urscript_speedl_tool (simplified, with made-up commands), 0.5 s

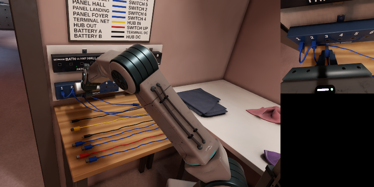R -245 452 826, -36 71 61, 86 1 50, 14. Base. Camera 555, 5 45 89, 99 -11 0

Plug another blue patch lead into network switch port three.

speedl(in_tool([0.005, 0.001, 0.004, -0.01, 0.00, 0.00]), a=5)
rq_move(255)
set_base([0.000, 0.000, 0.000])
